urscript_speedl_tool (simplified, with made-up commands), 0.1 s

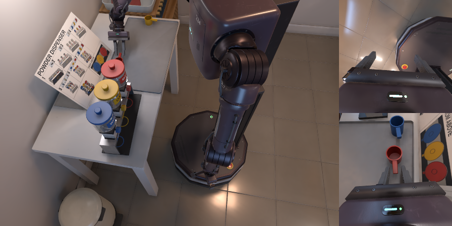R -340 1013 986, -4 75 -66, -100 0 6, 31. L 135 1335 355, 0 100 0, -23 0 97, 110. Base. Camera 1807, -5 87 50, 100 6 0

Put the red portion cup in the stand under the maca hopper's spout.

right: speedl(in_tool([0.000, 0.000, 0.000, 0.00, 0.00, 0.00]), a=5)
right: rq_move(182)
left: speedl(in_tool([0.000, 0.000, 0.000, 0.00, 0.00, 0.00]), a=5)
left: rq_move(0)
set_base([0.000, 0.000, 0.00])
